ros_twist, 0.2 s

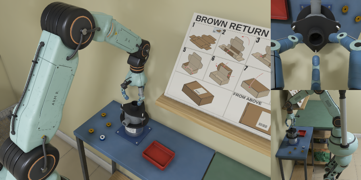R 478 -8 223, 0 0 -100, 48 87 0, 60, tips 0 -38 147, 33 19 146, -33 19 147. Base. Camera -158 -442 834, 66 46 -59, 59 -81 4

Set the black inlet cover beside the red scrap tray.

twist: {linear: {x: -0.001, y: -0.002, z: -0.098}, angular: {x: 0.00, y: 0.00, z: 0.00}}
gripper: {position: 0.060}
thumb: {thumb_x: 0.000, thumb_y: 0.000, thumb_z: 0.000}
index: {index_x: 0.000, index_y: 0.000, index_z: 0.000}
middle: {middle_x: 0.000, middle_y: 0.000, middle_z: 0.000}
cmd_vel: {linear: {x: 0.000, y: 0.000}, angular: {z: 0.00}}
